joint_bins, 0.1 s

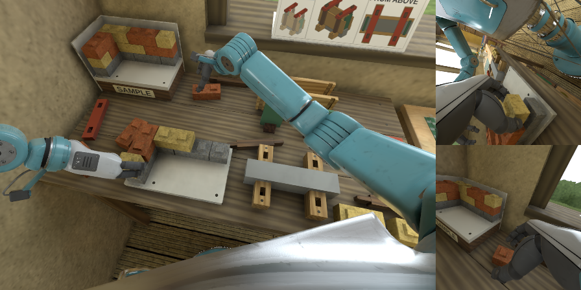R joints 53 15 -39 79 23 -64 60, 654 -81 122, 15 44 -88, 97 -24 5, 64, tips 15 7 125, 21 86 125, 4 86 125. L joints 47 60 -56 121 91 -54 -79, 395 156 104, 42 -19 -89, 42 91 0, 46, tips 15 -16 124, 21 -77 125, 4 -77 125. Torso joints 326. Base. Camera 130 -16 548, 52 -12 -84, -23 -97 0

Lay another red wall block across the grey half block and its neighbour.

134 125 130 103 142 143 110 169 128 128 128 128 128 128 128 128 128 128 128 128 128 128 128 128 84 128 128 128 128 128 128 128 128 128 128 128 128 128
